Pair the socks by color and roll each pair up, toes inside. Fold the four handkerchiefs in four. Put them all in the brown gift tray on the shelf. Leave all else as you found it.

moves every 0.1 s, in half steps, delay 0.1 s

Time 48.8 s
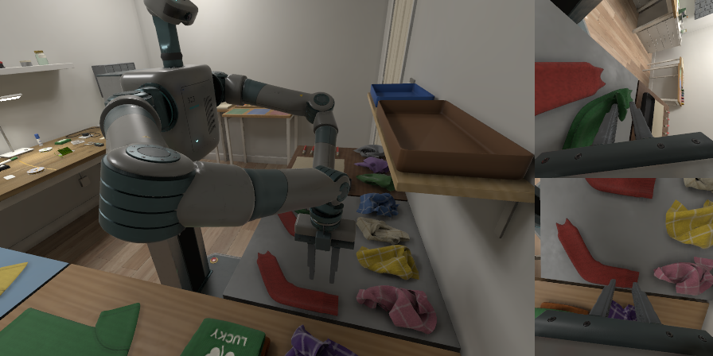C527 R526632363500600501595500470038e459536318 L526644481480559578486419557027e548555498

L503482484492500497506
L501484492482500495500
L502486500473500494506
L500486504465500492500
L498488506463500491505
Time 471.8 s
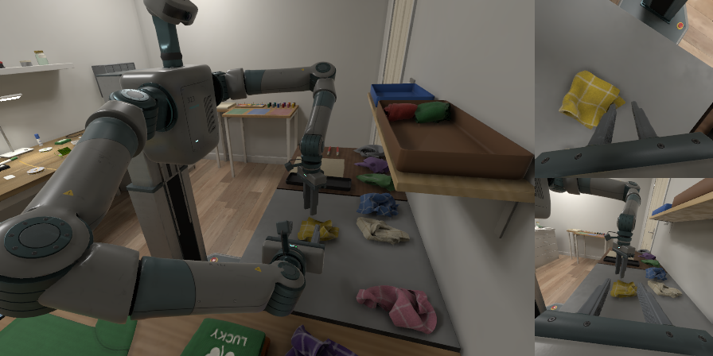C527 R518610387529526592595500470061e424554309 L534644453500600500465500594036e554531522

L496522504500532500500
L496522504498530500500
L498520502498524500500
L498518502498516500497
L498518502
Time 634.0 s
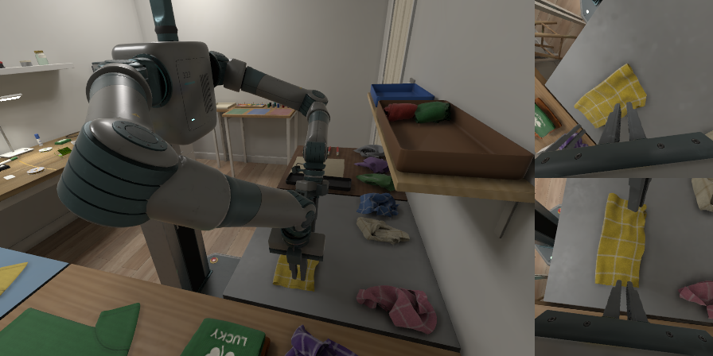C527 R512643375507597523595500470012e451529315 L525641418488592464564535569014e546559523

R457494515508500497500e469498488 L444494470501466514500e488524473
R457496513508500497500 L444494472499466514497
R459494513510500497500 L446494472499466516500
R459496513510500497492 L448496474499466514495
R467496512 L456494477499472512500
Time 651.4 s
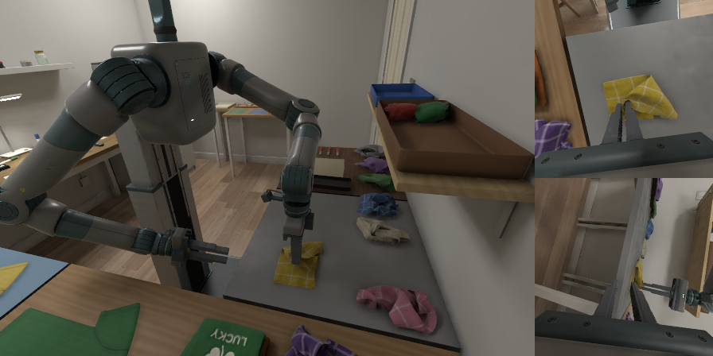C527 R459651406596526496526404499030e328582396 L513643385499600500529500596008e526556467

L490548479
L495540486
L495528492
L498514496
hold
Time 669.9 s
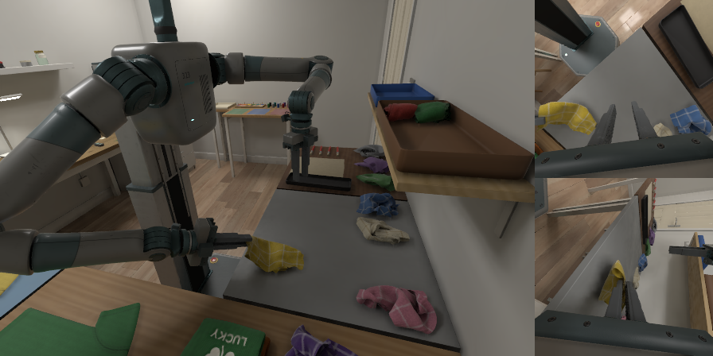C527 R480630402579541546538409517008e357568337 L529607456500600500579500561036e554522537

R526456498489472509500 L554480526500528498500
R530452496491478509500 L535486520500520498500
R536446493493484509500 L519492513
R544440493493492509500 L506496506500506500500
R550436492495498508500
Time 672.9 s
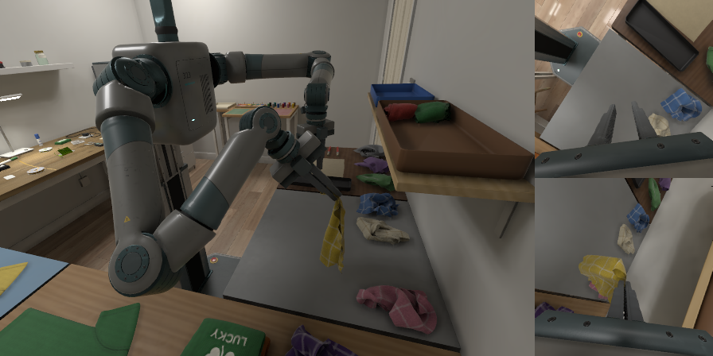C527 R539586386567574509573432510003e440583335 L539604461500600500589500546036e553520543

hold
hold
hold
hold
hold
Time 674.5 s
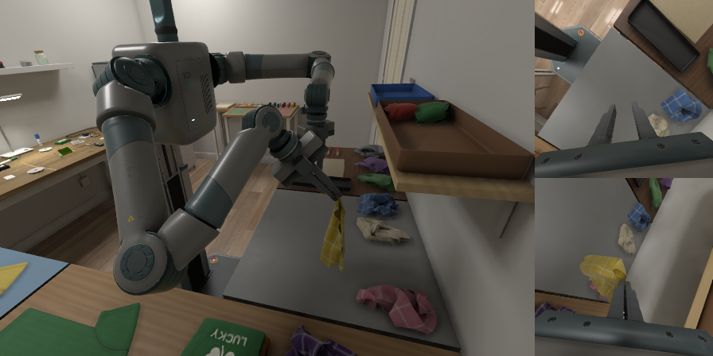C527 R540587387565575508575434509003e442583335 L539604460500600500587500550036e554520542

R522528525499510518500 L500520468500466498500
R518532525497510520500e560496526 L500522466500464500500
R507534520497510518500e545482509 L497524464500462500500
R493538515499510516500e526474492 L497524464500462500504
R480540507499510514500e509474483 L495526462500462498500
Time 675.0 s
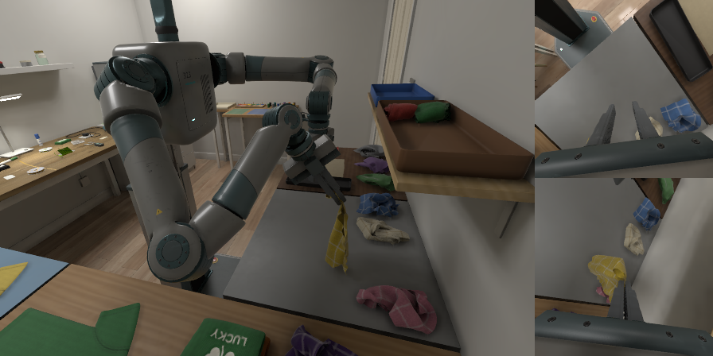C527 R544594391555583503583445504003e453583341 L539609452500600501571500570043e554524535

R472542504499510514500e501478480 L495526462498464498500
R468542502501510514500e495488488 L495526464498464498500
R466542502501508512500 L496526466498466500500
R464542505501506512500 L498522470500468500500
R460542505501504510500 L496520474500474500504
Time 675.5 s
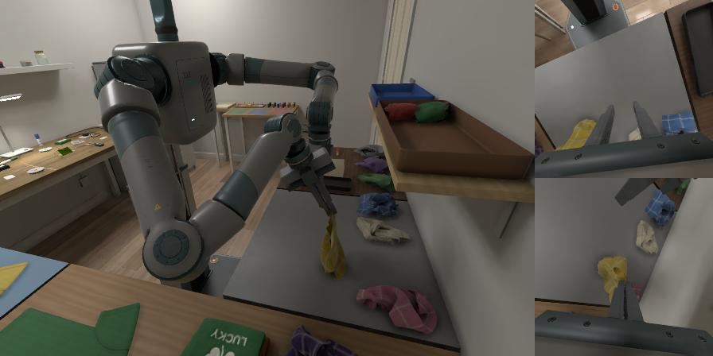C527 R538604392546589499589454498003e453580338 L539615444500600500549500587043e554529526

R458540505501502510500 L497518480500478500500
R456540503501500510500 L495518482498480500500
R456538503499500510500 L497516482498480498500
R456538503499500510500 L497518482500482498500
R456538505501500508500 L497518484500482500500
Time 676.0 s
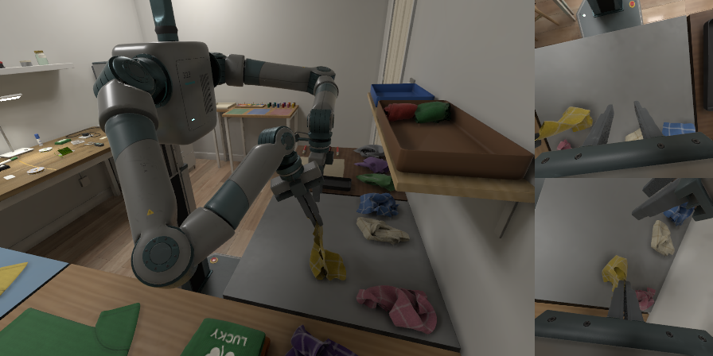C527 R528614392539592498592461497003e446583337 L538620439500600500532500595047e553534520

R456538503501500508500 L495518484500482500503
R454536503501500508500 L495514484500482500500
R452530503501500508500 L495514486500482500500
R448524504501500508500 L497512488500482500500
R446520506501500508500 L495512490498484500503
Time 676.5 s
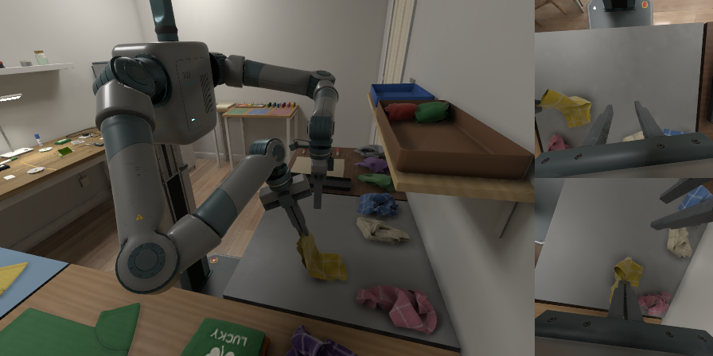C527 R518622393533594499594467496003e439585336 L537624435500600501518499598050e552538516

R444516506 L495510490498484498500
R442514504500500506500e468506496 L495510490500484498500
R444512504500500506500 L495510490500486498500
R448512504501500508500 L495508492500486500500
R460510503 L496506494500490500500
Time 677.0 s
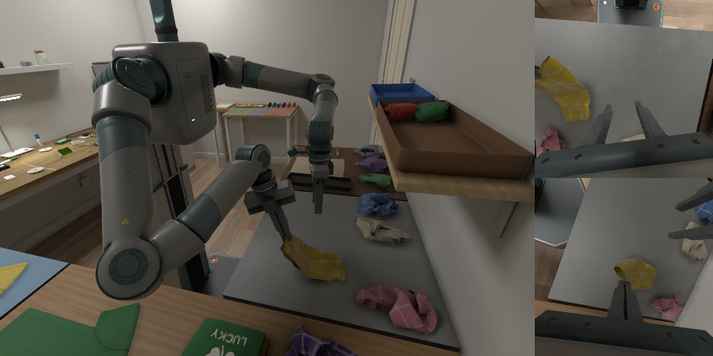C527 R506626393529596499596471496003e431586334 L537627432501600501507499600053e551540514

R470506504498500504500 L498504496500492500500
hold
L498500502
R498498502
hold
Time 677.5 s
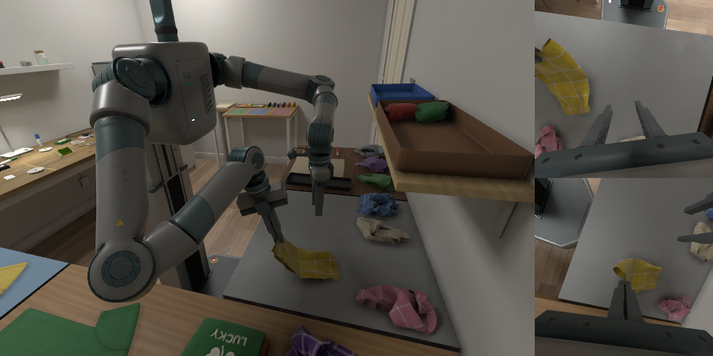C527 R502627393527596499596473496003e430586334 L536628432500600501503499600053e550541513

hold
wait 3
R500492502 L496494504
R502482502500500502500 L494490504498502500500
R504466502500500504500e533478492 L488482507
R506454504501500508500e551462482 L485476511498504500500
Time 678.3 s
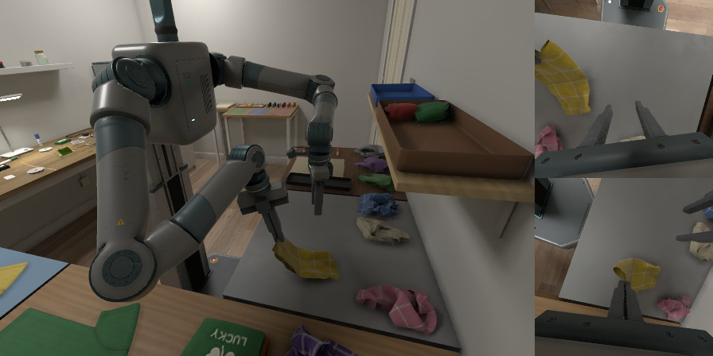C527 R502624393526597499596474496003e432585333 L536626432500600500504500600053e551540514

R508444501501498510500e562446475 L481472513500506500500
R510438501501500510500e566440475 L479468514500506500500
R508436501501500510500e565436477 L479468512498506500500
R508434501501500510500e563434479 L479466512496504502500
R506434502501500512500e561430482 L477470514490504503500
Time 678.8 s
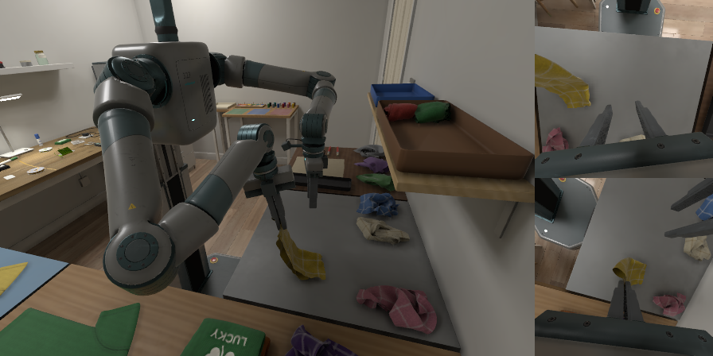C527 R505611393519598500598481496003e445572328 L531620434500600499508501600053e552537516

R504434502501500514500e559428484 L475470516486504503500
R504434502501500514500e555426486 L475472516482504501500
R502434504501500514500e551424486 L475472516480504501500
R500436502501500514500e545424489 L475472514480504501500
R500442502501500514500e541426491 L477474512482504503500
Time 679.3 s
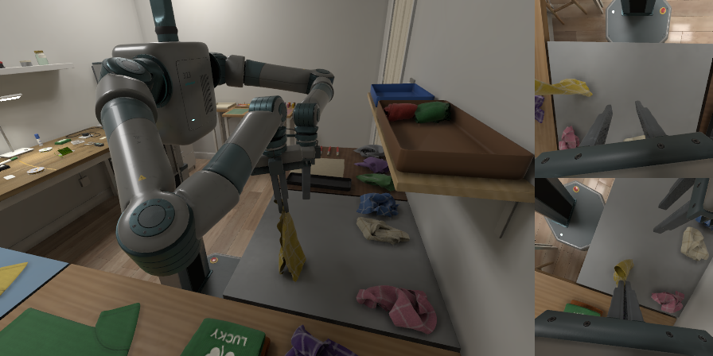C527 R506597393509600500600491496003e457555325 L526614437499599486511514598053e553536527

R500454502501500510500e532440496 L481480509486502503500
R500468502501500508500e522456496 L487486509490502503500
R500482502e512476499
hold
hold
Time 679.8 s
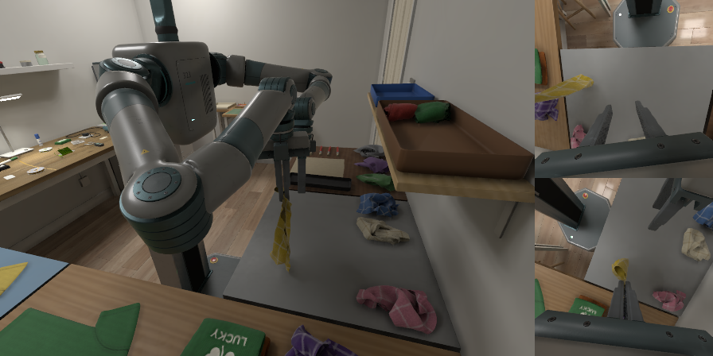C527 R506591393503600500600497496003e461546324 L524611439497598479512521597053e553536532

hold
hold
hold
hold
hold
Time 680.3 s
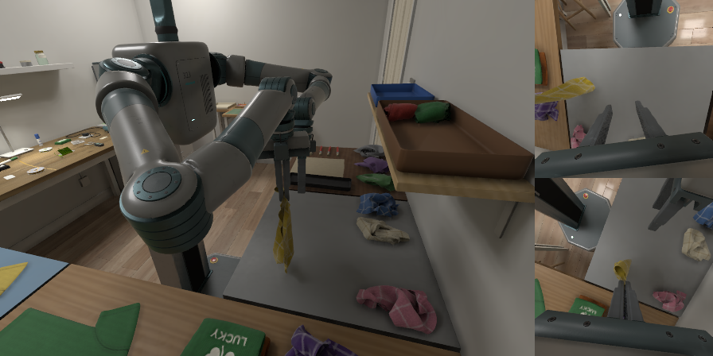C527 R506591393503600500600497496003e461546324 L524611438497598479512521597053e553536532

hold
hold
hold
hold
hold
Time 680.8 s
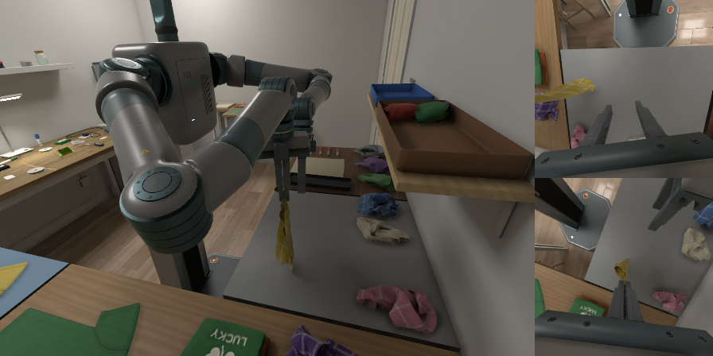C527 R506591393503600500600497496003e461546324 L524611438497598479512521597053e553536532

hold
hold
hold
hold
hold
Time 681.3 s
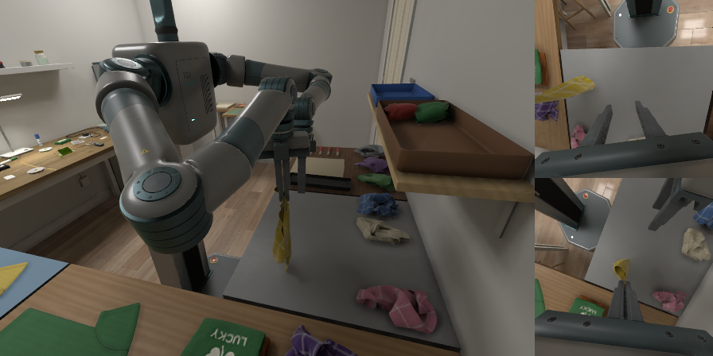C527 R506591393503600500600497496003e461546324 L524611438497598479512521597053e553536532

hold
hold
hold
hold
R500502502e502494500 L496502500502498500500
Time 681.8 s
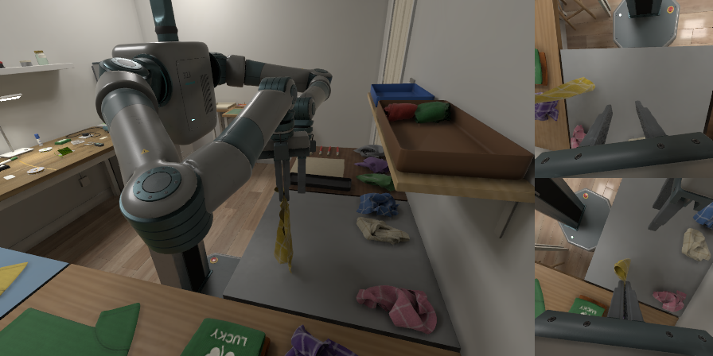C527 R506591393503600500600497496003e461546324 L524611438497598479512521597053e553536532

R502510502498500502500e504490498 L494508498504498498500
R508522501e506484498 L492516497508496497500
R514532501500500504500e508480499 L490520495510494497500
R522536500500500504500e510480499 L490522495512494499500
R528536500 L492518497512494499500
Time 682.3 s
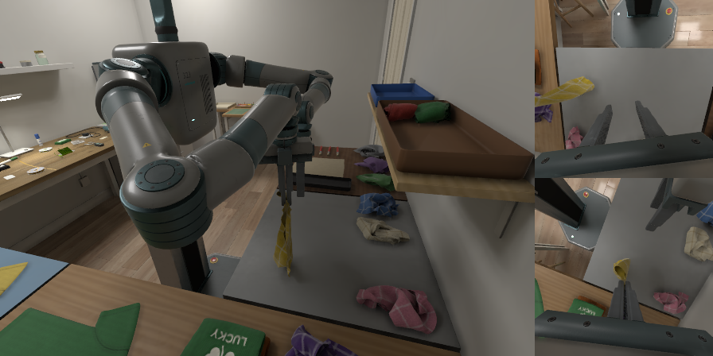C527 R509596393501600500600499496003e463543323 L522615437499599485509515598053e552538526

R532538502 L494516498510494499500
R534538502 L494512498508496499500
R536536501 L494512498506496500500
R536536501 L494510498506498500500
R536536501 L494510498506498500500
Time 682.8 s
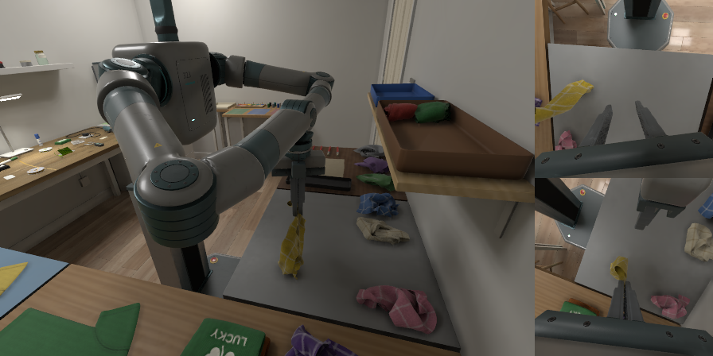C527 R516605393500600500600500496003e465546326 L521618436499600491506509599053e552539520

R536536501 L496510496506498500500
R536534501 L496510496506498498500
R536536501 L496510496506498498500
R536536499 L496508496
R536536499 L496508496504498500500
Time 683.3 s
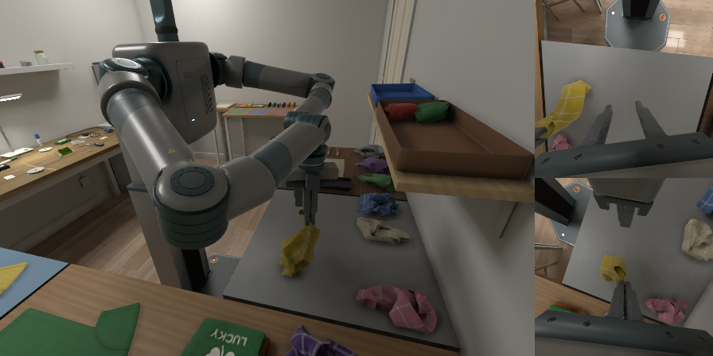C527 R525613392500600500600500496003e468550329 L521621435500600496505504600053e551540516

R538534499 L496508496504498500500
R538532501 L494508496506498500500
R540530501 L494510494
R540528501 L494510494
R544524499 L494512494
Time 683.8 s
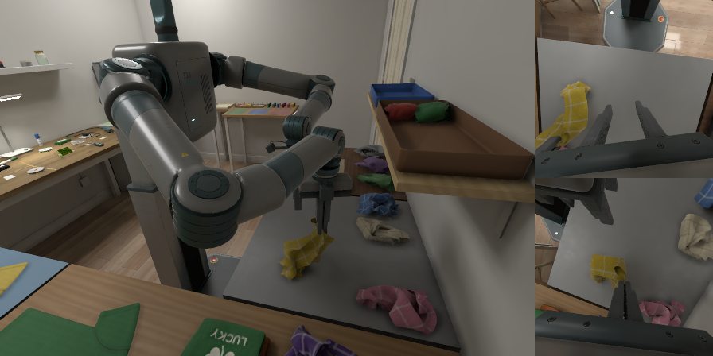C527 R534621392500600500600500496003e472553333 L520623434500600499504501600053e550541512

R546522501 L494512494500500500500
R544520501 L494512494
R540518501 L496510494
R532514500 L496508496
R522508500
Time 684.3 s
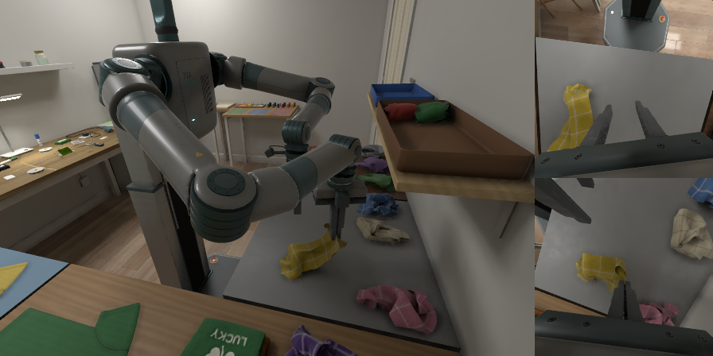C527 R543626392500600500600500496003e477555338 L519626432500600500504500600053e549543510

R512502501 L498502500
L498500500
hold
hold
hold
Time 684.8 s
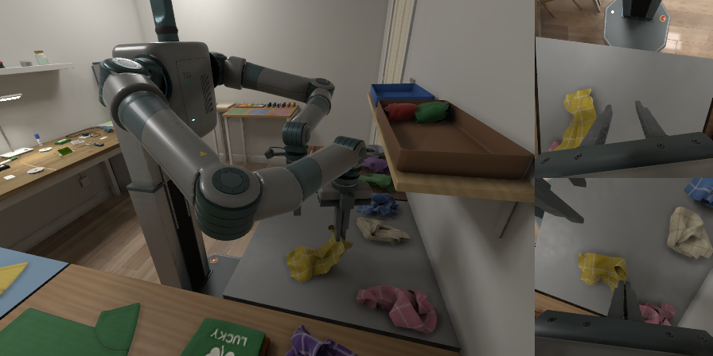C527 R545626392501600500600499496003e478555339 L519626432500600500504500600053e549543509

hold
hold
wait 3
R500500506500496500500 L499496508500496500500
R503504512500492500500 L501496516500490500500
R508508524500484500500 L502496530500482500500
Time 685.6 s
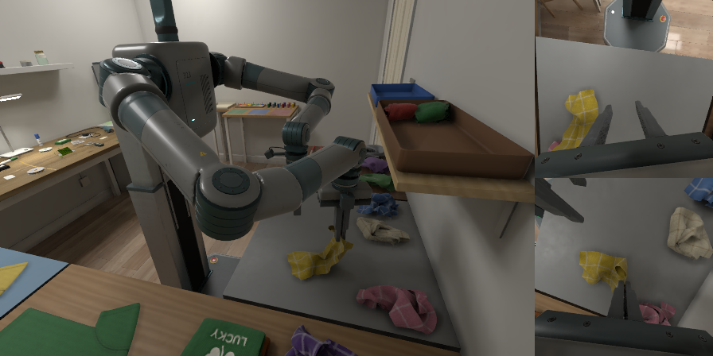C527 R545627392501600500600499498003e478555339 L519626433500600500501500600053e550543510

R512510533500476500500 L505496542500472500497
R515512541498470500500 L506494552500466500500
R517516545498468500500 L508492554500462502500
R515518545500468500500 L508494556500462502500
R513520543500468500500 L508494554500462500500e504498554
